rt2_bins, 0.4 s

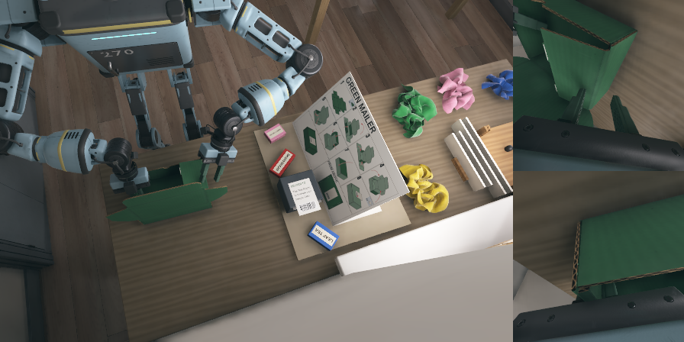R 506 -84 22, 46 2 -89, -7 100 -1, 9. L 492 162 90, 53 -40 -75, -6 86 -50, 43. Base. Camera 862 177 1095, -34 13 -93, 20 98 7

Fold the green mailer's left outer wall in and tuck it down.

0 128 128 128 128 128 128 237 130 113 117 169 131 129 153 128 128 128
